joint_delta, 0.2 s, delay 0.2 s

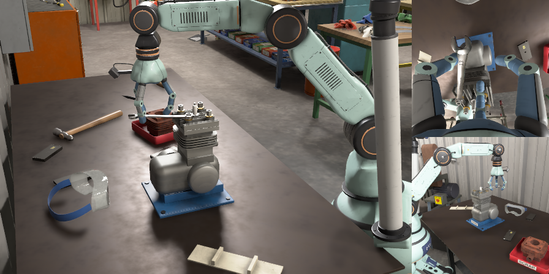R joints -19 26 58 -3 87 109, 528 183 253, 0 1 -100, 0 -100 -1, 69, tips 0 -48 147, 34 20 146, -34 20 146. Torso joints 207. Base. Camera -21 1242 711, 31 -86 -41, -94 -34 0

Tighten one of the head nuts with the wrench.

R486521465491516409453t500522494i475486491m525486491 B500500499
